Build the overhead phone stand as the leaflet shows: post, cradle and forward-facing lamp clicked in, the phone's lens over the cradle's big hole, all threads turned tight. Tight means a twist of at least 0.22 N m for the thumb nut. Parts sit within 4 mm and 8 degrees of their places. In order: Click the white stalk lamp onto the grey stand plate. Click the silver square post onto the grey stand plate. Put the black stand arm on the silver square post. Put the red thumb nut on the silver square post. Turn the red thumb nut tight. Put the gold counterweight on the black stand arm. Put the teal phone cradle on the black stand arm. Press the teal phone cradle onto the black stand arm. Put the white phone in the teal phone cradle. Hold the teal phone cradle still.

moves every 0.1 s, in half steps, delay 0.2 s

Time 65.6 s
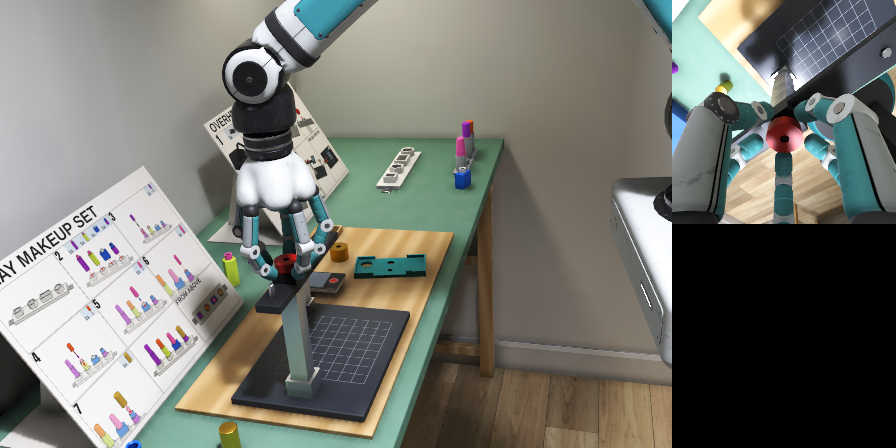C525 R473611464501600500593499464042t500471647i528491647m517523646r482524647l472491646e559495453

R504496502500502502500t500505500i495501500m497496500r503496500l504501500
Rt500505500r503496500l504501500
Rt500505500i495502500m497496500r503495500l505501500
Rt500505500i495502500m497496500r504495500l505502500
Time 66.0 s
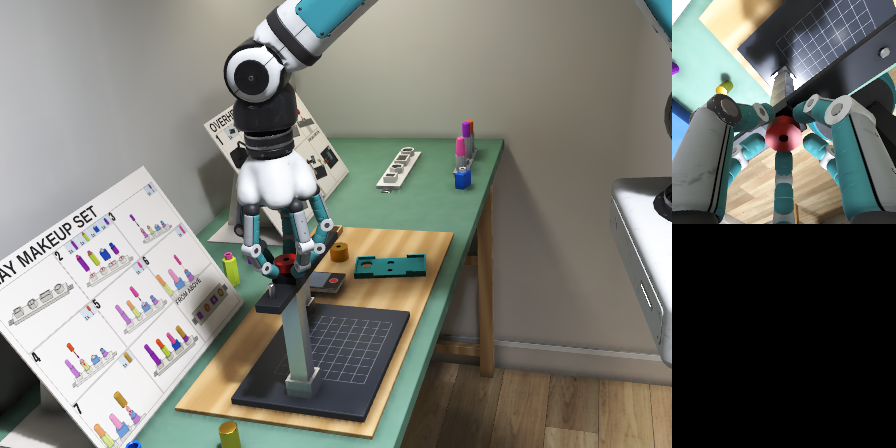C525 R473610464500600500593500464037t500474647i525492647m515521646r484521647l475492647e560495453

R502498502498506500500t500500499i495502500m497496500r504495500l505502500
R502498502498542500500t500502499i498501499m499499499r502498498l501501499
R504500502500582500500t500506497i493502496m496495497r504494496l506502497
R502500502500598500500t500510496i489504494m493492494r507490493l511503494
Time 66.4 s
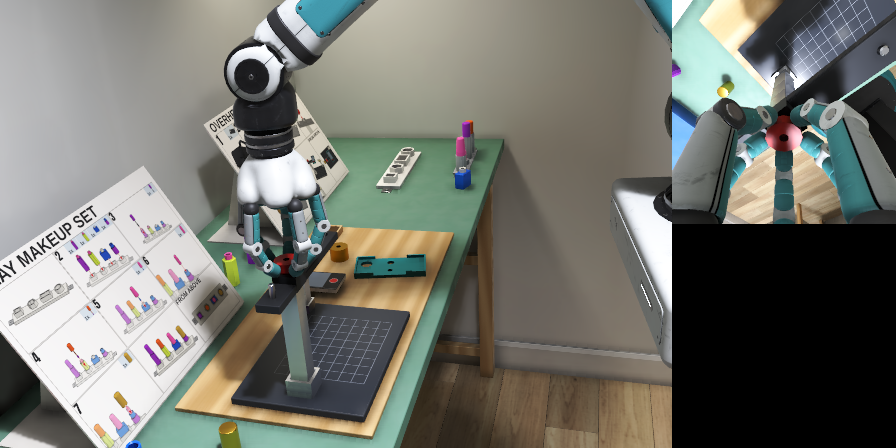C525 R473610464500600500592500462031t500476647i522493648m514519647r486519648l478493647e560494453

R502498500500602500500t500511495i487505493m492490493r508487492l513503493
R502498500500602500500m492490494
R502498502500602500500r508488493
R504498502500602500500
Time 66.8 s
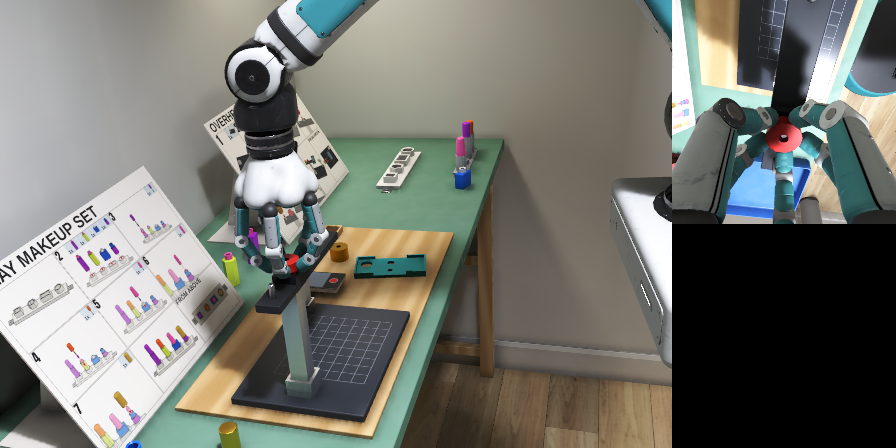C525 R473610464500600500539500408029t500477647i521493646m513517646r487518647l479493646e560495453

R504498502498604500500
R502498502498604500500
R502498502500602500500
R502498500500602500500
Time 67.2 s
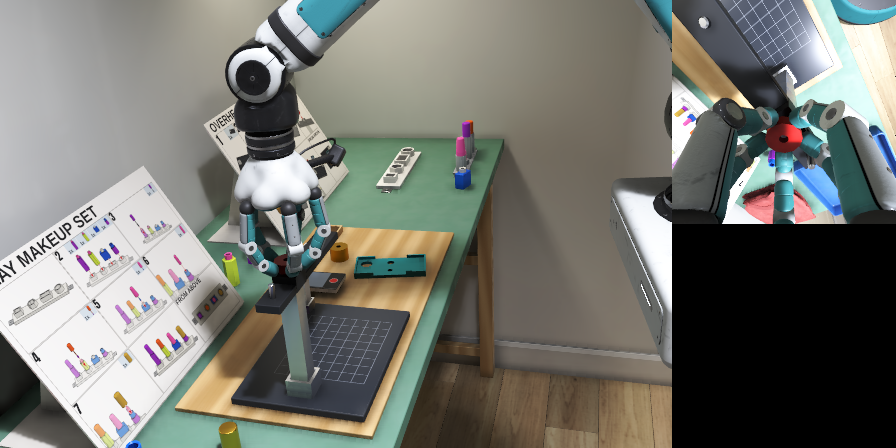C525 R473611465499600500463499407029t500478646i521493646m513518646r487518647l479494646e560494453

R504498500498602500500t500509496l512502495
R504498502498602500500
R502498502500602500500
R502498502500604500500
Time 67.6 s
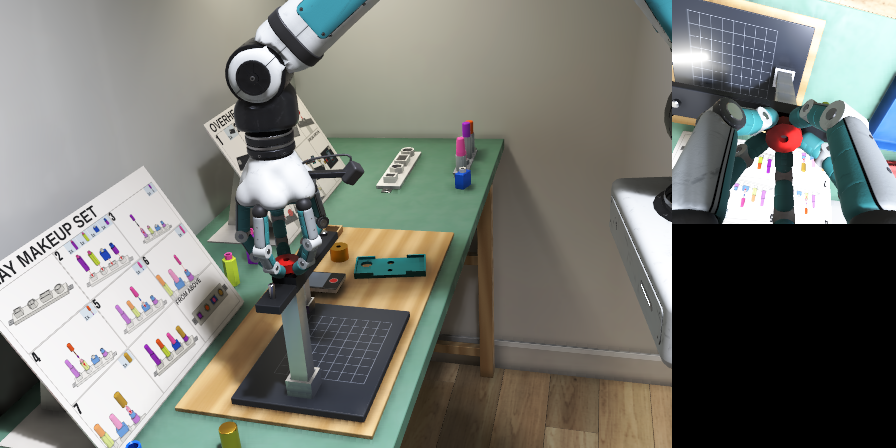C525 R473611464499600500413499451029t500478646i521493646m513518646r487518647l479494646e560494453

R504498502498604500500
R504498502498602500500
R502498502500602500500
R502498500500602500500m491491494l512501494
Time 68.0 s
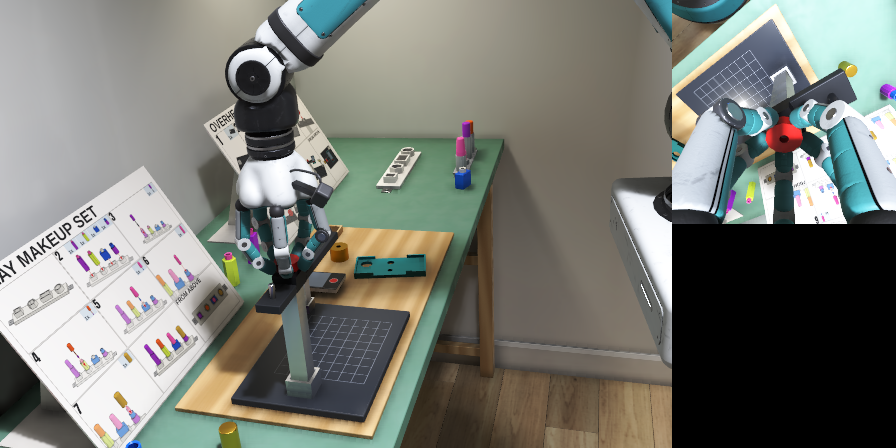C525 R473611465499600500407500536029t500478646i521493646m513518646r487518647l479493646e560494453

R502498500500602500500
R504498502498602500500
R504498502498604500500
R502498502500604500500
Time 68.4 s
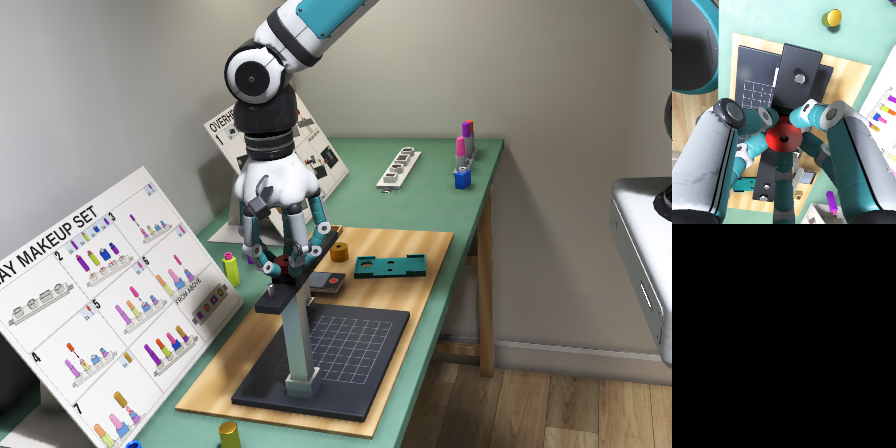C525 R473611464500600500458500591029t500478646i521494646m513518646r487518647l479493646e559495453

R502498502500602500500
R504498500500602500500
R504498502500602500500
R502498502500602500500
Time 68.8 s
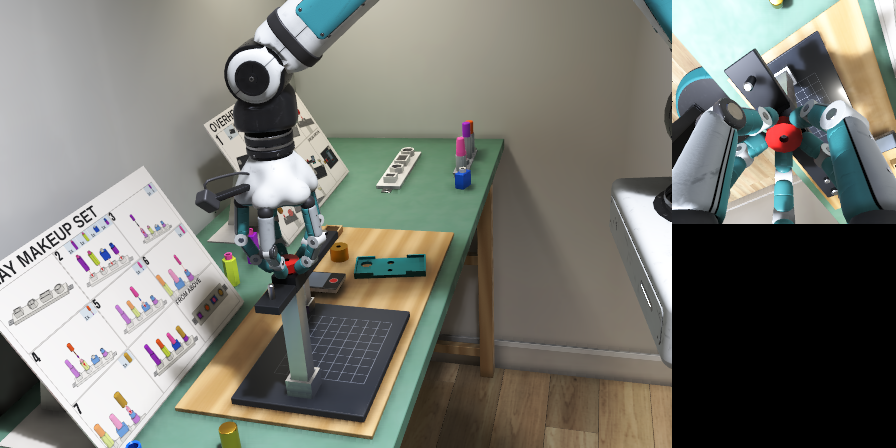C525 R473611465500600500525500597029t500478646i521494646m513518646r487518646l479493646e559495453

R502498500500602500500
R504498500500602500500
R504498502498594500500
R502498502498556500500
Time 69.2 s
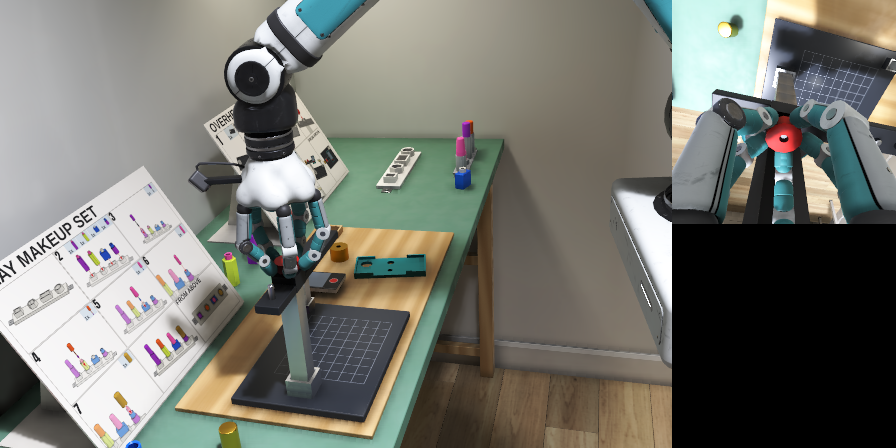C525 R473611464500600500590500543029t500478646i521493646m513518646r487518646l479493646e559495453

R502498502500518500500
hold
Rl512503494
Rt500507497i491502496m494493496r506492496l508502496
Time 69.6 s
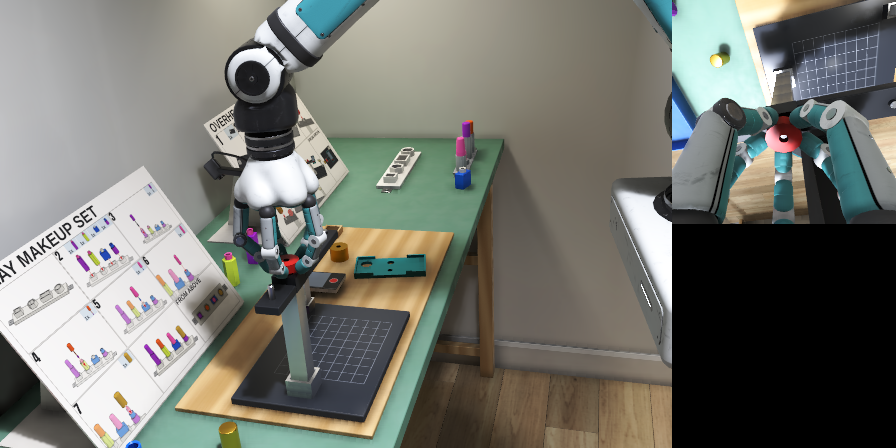C525 R473611465500600500600500509029t500477647i521493646m513518646r486518646l479492646e559495453

Rt500502499i497501499m498498499r502498499l503501499
Rt500499500i501500500m500501500r500501500l500499500
Rl499500500
R502498500500490500500t500499500i501500500m501501500r500500499
R502498500500452500500r499501500l499500500
R502498502500416500500t500497500i503499500m502503500r498503500l497499500
R502498502500400500500t500496500i505497500m503504500r497504500l496499500
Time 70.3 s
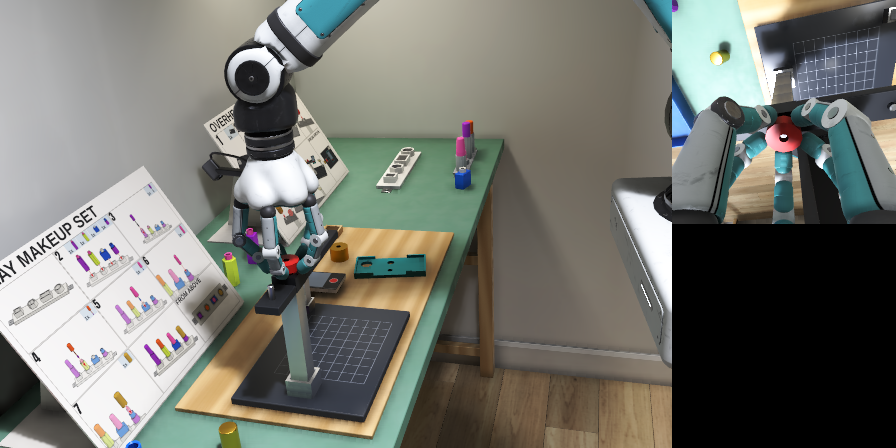C525 R473611465500600500599500513032t500476647i523493647m514519646r486519647l477492647e559495453

R502498502500398502500l496499500
R504498500500398502500i502499500m502502500r499502500
R504498502500398500500
R502498502500396500500
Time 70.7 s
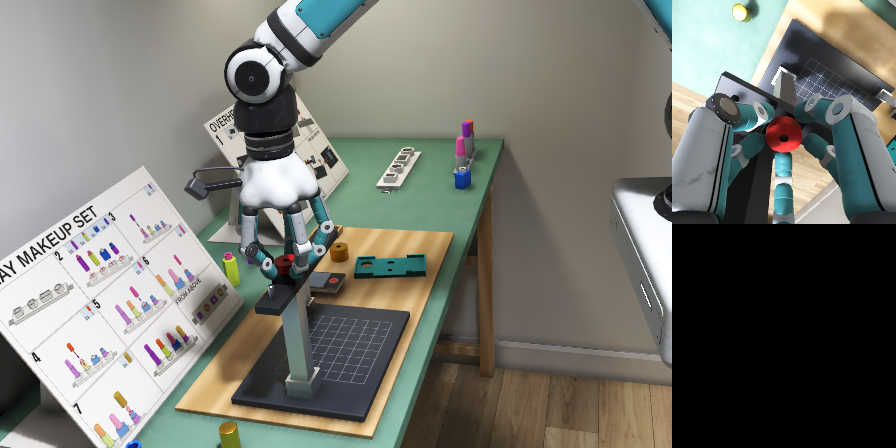C525 R473611465499600500560500580041t500472647i528491647m516523646r483523647l474491647e559495453

R502498502500396500500
R502498502500398500500
R502498500500398500500
R502500500500398500500
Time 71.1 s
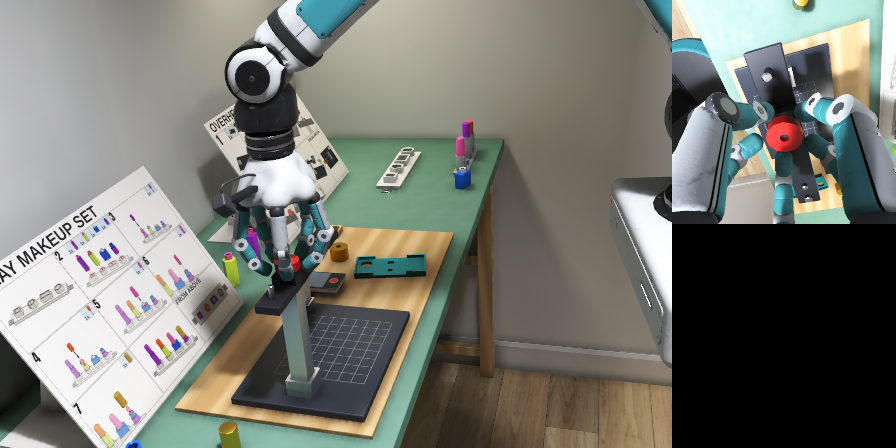C525 R473611465500600500486500599041t500472647i527491647m517523646r483523647l473491647e560495453

R502498502500396500500
R502498502500396502500
R502498502500398502500
R502498502500398500500
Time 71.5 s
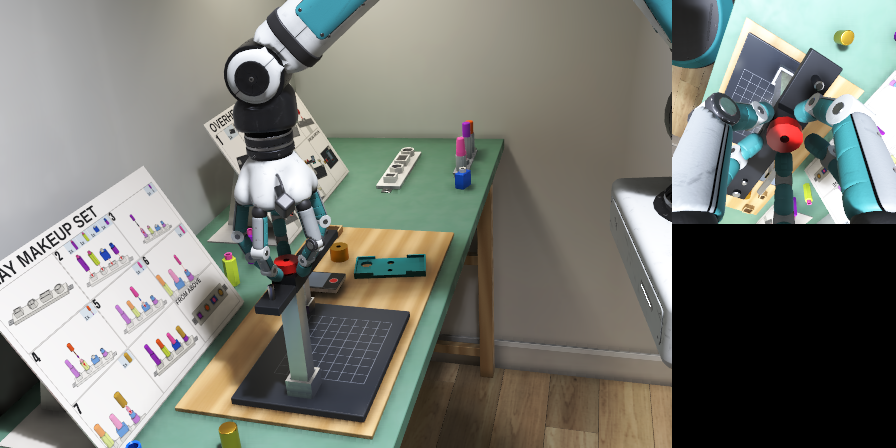C525 R473611464500600500420500560041t500472647i527491647m517523646r483523647l473491647e559495453

R502498502500398500500
R502498502500398500500
R504498502500420500500
R502498500500462500500
